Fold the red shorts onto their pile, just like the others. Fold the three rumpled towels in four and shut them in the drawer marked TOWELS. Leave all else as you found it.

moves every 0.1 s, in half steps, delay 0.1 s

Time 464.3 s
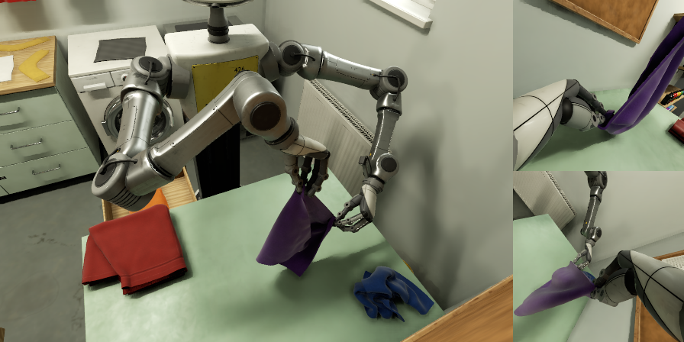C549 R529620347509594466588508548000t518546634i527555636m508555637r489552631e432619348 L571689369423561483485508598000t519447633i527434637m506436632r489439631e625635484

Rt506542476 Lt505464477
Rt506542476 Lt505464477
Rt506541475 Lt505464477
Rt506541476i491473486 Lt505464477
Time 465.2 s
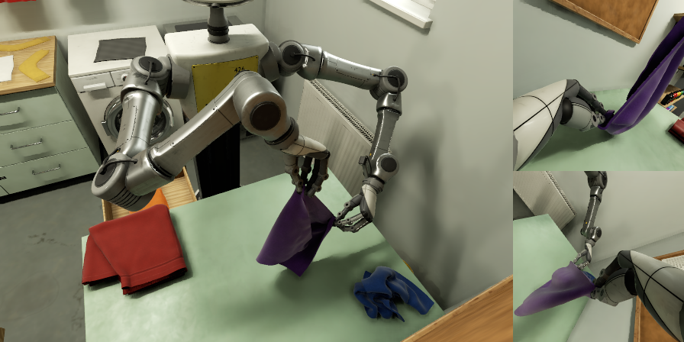C549 R529620347509594466588509548000t518546634i526555636m508555637r489552631e432619348 L571689369423561483485508598000t519447633i527434637m506436632r489439631e625635484

Rt506542476 Lt497508499i498502497m500493502r500489501
Rt506541476 Lt495526501i499492498m500488503r500487500
Rt506541475 Lt495531501i499491498m500487503r500488499
R496496503t506542475 Lt495530501i499490500m501491502
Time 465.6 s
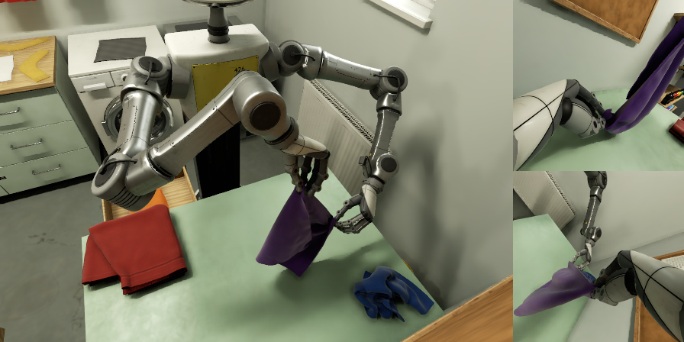C549 R529620347509594466588508547000t518546634i526555636m508555637r489552631e432619348 L571690369423561483485508598015t517460633i525430635m506428634r489428632e625635484

Rt506542475 Lt498511500i500496500m500497500
Rt506542476 Lt500500501m500501500
Rt506541476 Lm500501500
Rt506541475
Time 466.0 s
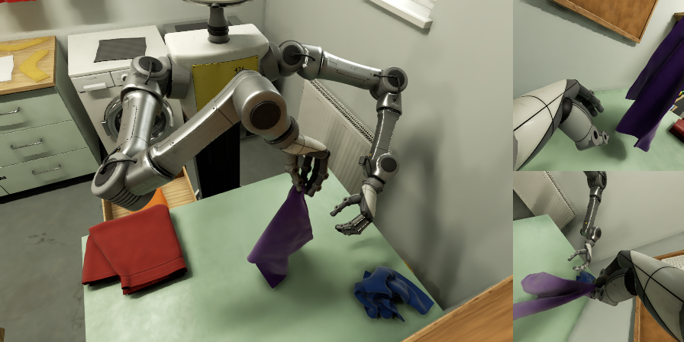C549 R529620347509594466588508547000t518546634i526555636m508555637r489552631e433619348 L571690369423561483485508598038t514477634i525423635m506423635r489423631e625635484

Rt506541475
Rt506542475
Rt506542476
Rt506542476
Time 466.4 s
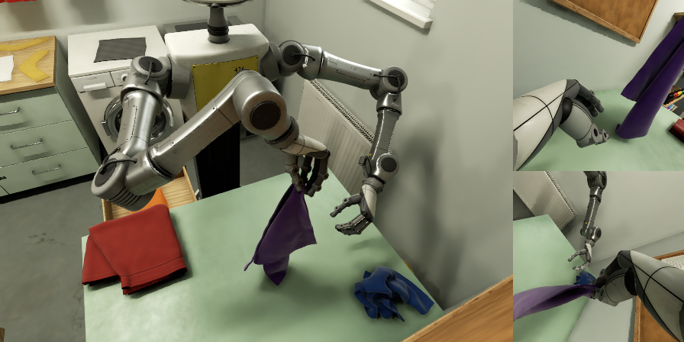C549 R529620347509594466588508547000t518546634i526555636m508555637r489552631e433619348 L571690369423561483485508598036t514475635i525423635m507424635r489423631e625635484

Rt506542476
Rt506542475
Rt506542475 L498500502
Rt506542475 L502504502500502502500
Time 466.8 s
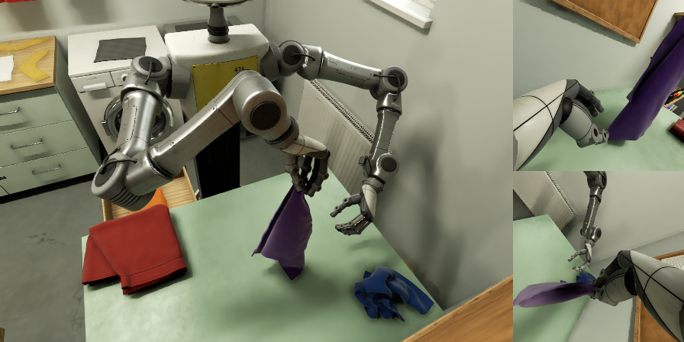C549 R529620347509594466588508547000t518546634i526555636m508555637r489552631e433619348 L571690369423561483485509598036t514475635i525423635m507424635r489423631e625635484

Rt506542475 L507508503501504506500
Rt506542475 L513514504502504510500
Rt506542475 L519520504502504512500e493530495
Rt506542475 L524524506503504514500e492534489
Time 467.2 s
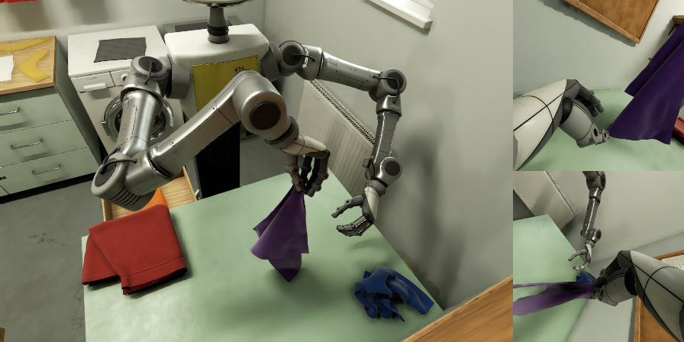C549 R529620347509594466588508547000t518546634i526555636m508555637r489552631e433619348 L574692370419557485487507599035t514475635i525423635m507424635r489423631e624637483

Rt506542475 L524526508503506514500e491530487
Rt506542475 L524526506505506513500e491528485
Rt506542475 L524526506505506515500e492524479
Rt506542475 L524526506503504514500e492526479
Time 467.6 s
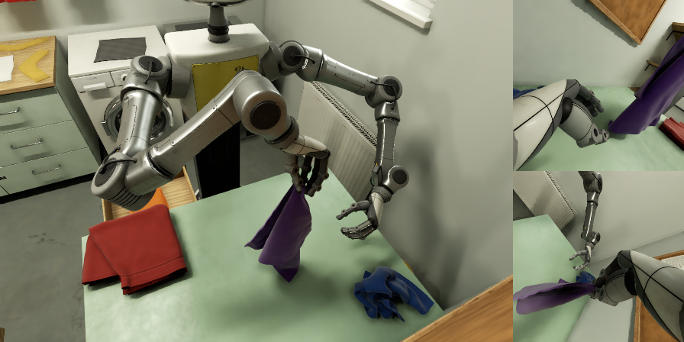C549 R529620347509594466588508547000t518546634i526555636m508555637r489552631e432619348 L579697371414549490490503599035t514475635i525423635m507424635r489423631e623643482

Rt506542475 L522522506502504512500e492524479
Rt506542475 L515518505502504510500
Rt506542475 L511512504502504508500
Rt506542475
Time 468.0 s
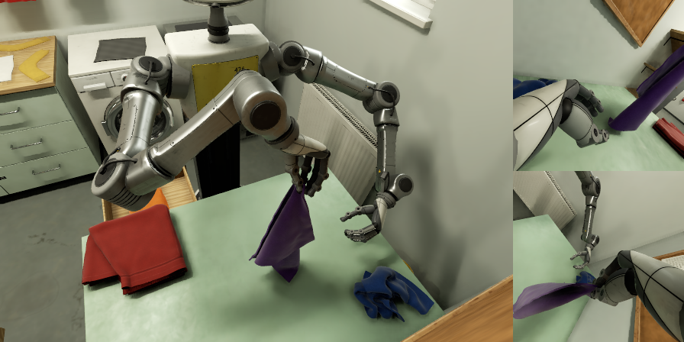C549 R529620347509594466588508547000t518546634i526555636m508555637r489552631e432619348 L583702372409542494493501600035t514475635i525423635m507424635r489423631e621647479

Rt506542475
Rt506542475
Rt506542475
Rt506542475
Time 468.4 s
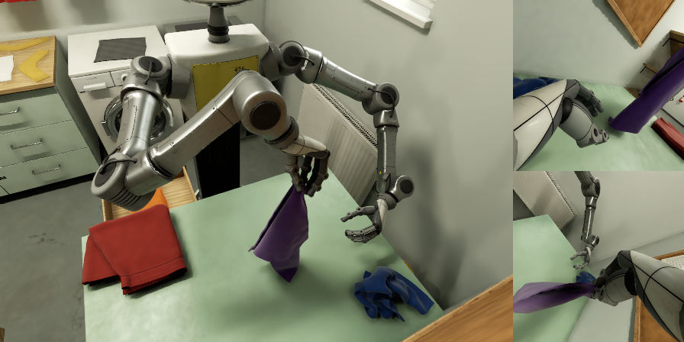C549 R529620347509594466588508547000t518546634i526555636m508555637r489552631e432619348 L584702372409540495494500600035t514475635i525424635m507424635r489423631e621648478

Rt506542475
Rt506542475
Rt506542475
Rt506542475
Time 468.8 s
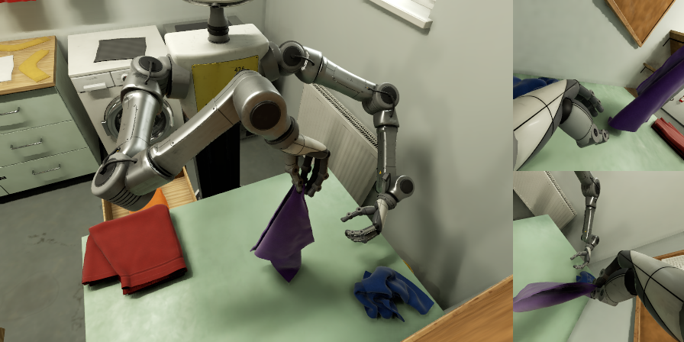C549 R529620347509594466588508547000t518546634i526555636m508555637r489552631e432619348 L584702372409541495494500600035t514475635i525424635m507424635r489423631e621648478

Rt506542475
Rt506542475
Rt506542475
Rt506542475
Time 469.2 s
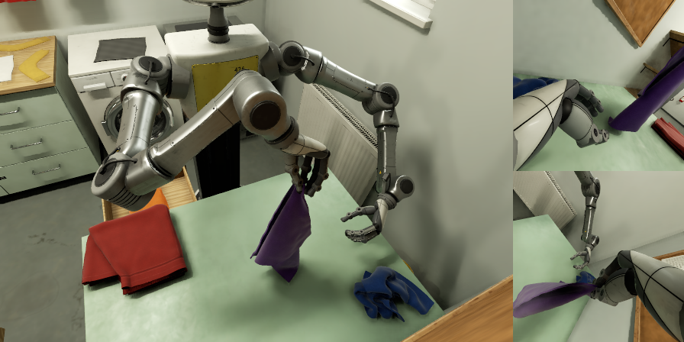C549 R529620347509594466588508547000t518546634i526555636m508555637r489552631e432619348 L584702372409541495494500600035t514475635i525424635m507424635r489423631e621648478

Rt506542475
Rt506542475
Rt506542475
Rt506542475
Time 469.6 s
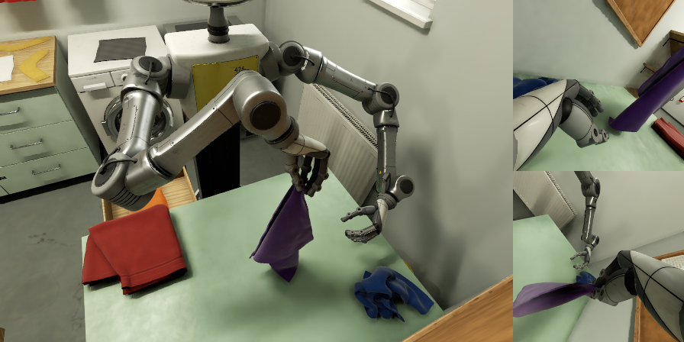C549 R529620347509594466588508547000t518546634i526555636m508555637r489552631e432619348 L584702372409541495494500600035t514475635i525424635m507424635r489423631e621648479

Rt506542475
Rt506542475
Rt506542475
Rt506542475
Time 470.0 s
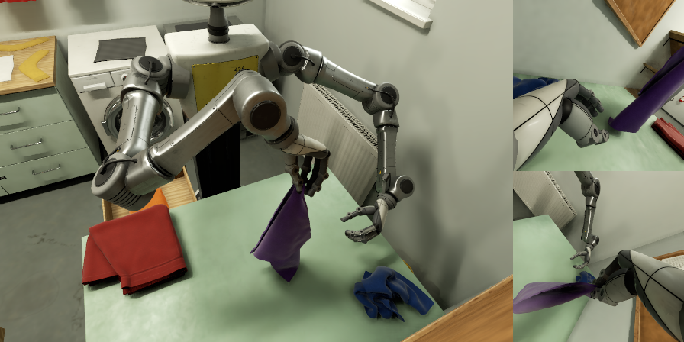C549 R529620347509594466588508547000t518546634i526555636m508555637r489552631e432619348 L584702372409541495494500600035t514475635i525424635m507424635r489423631e621648479

Rt506542475
Rt506542475
Rt506542475
Rt506542475
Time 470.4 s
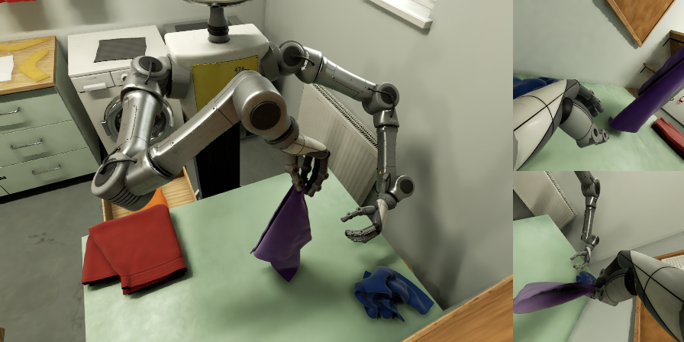C549 R529620347509594466588508547000t518546634i526555636m508555637r489552631e432619348 L584702372409541495494500600035t514475635i525424635m507424635r489423631e621648479

Rt506542475
Rt506542475
Rt506542475
Rt506542475
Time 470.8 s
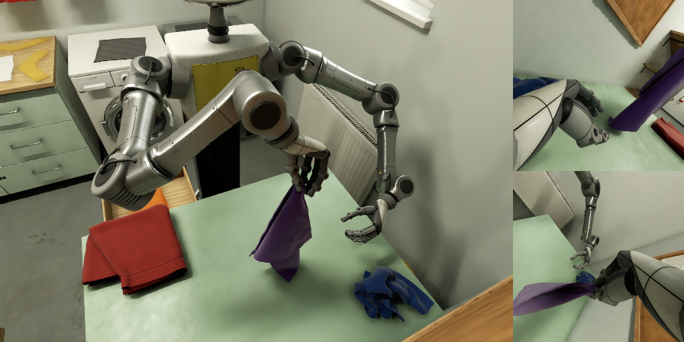C549 R529620347509594466588508547000t518546634i526555636m508555637r489552631e432619348 L584702372409541495494500600035t514475635i525424635m507424635r489423631e621648479

Rt506542475
Rt506542475
Rt506542475
Rt506542475
Rt506542475 L496498503500498500500t500497500i500501501m500503500r500502500
R496498501500506500500t506542475 L494498503502496500500t500496499i499500500m500501500
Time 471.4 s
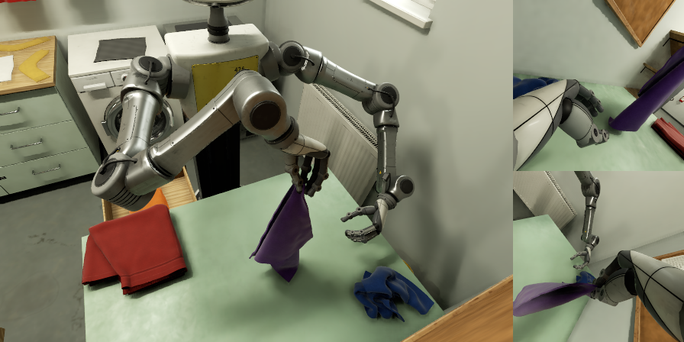C549 R529620347509594466588508547000t518546634i526555636m508555637r489552631e432619348 L584702372409541495494500600035t514475635i525424635m507424635r489423631e621648479

R496496499502512498500t506542475 L491498506500494500500t501489497i499504499m500503499
R495496497504518497500t506542476 L487498509500490500500t500499500i500502500m500501500
R495496495504522497500t506542476 L485498509500488500500t500496500i500503500m500502500
R495496493503524495500t506542476 L483498509500486500500t500492498i500505499m500503499
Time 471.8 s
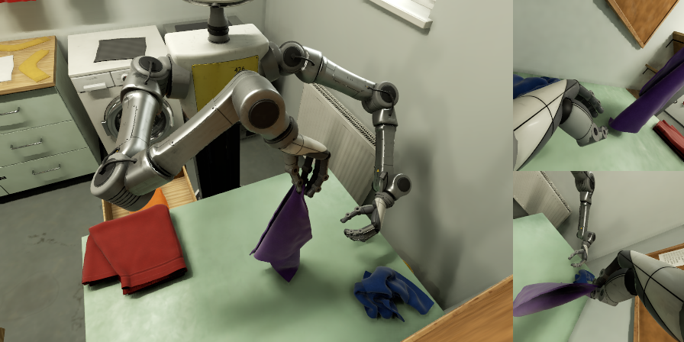C549 R529619347508594467590507542000t518546634i526555636m508555637r489552631e432619348 L583702373409540492491500600026t516468633i524426635m507426635r489425631e621648482

R495496493503526495500t506542475 L482498510500484500500t499503500i501500500m500500501
R495496493505526495500t506542475 L482498510500484500500m500499501
R495494493505528495500t506542475 L480498510500486500500i500497501m500498501
R495496493503528495500t506542475 L480498510500486500500
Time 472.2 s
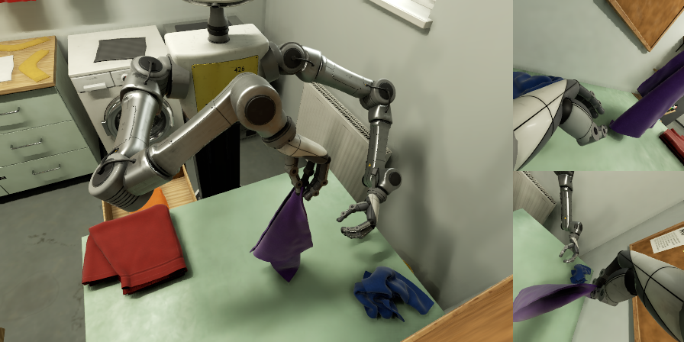C549 R528619345505595469597503524000t518546634i526555636m508555637r489552631e431620347 L580702374411541481479500598026t515469633i525427635m507427636r489425631e621650488

R495496493503528495500t506542475 L480498510500484500500
R495496493503526495500t506542475 L480498510498484500500
R496496493505526495500t506542475 L477498509498484500500
R496498493506526497500t506542475 L477498509500486500500
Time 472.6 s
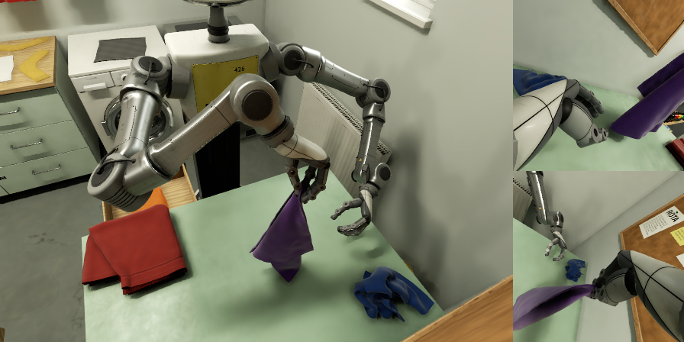C549 R528619343502596471600499504000t518546634i526555636m508555637r489552631e430620347 L576702375413541471469500595030t515472634i524426635m507426636r489425631e619653495

R495498493504528497500t506542475 L477498509500486500500
R495496493503528495500t506542475 L477498509500484500500
R495496493505526495500t506542475 L475498509500484500500
R495496493505526495500t506542475 L475498509500486500500
